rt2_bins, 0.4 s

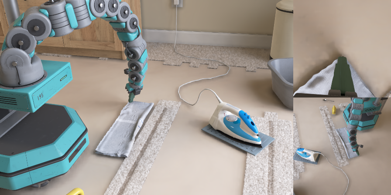R 252 533 21, -35 32 -88, 67 74 0, 0. Camera 864 -912 885, -30 83 -48, 95 31 -5

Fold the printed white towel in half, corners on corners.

0 112 146 131 127 127 128 207
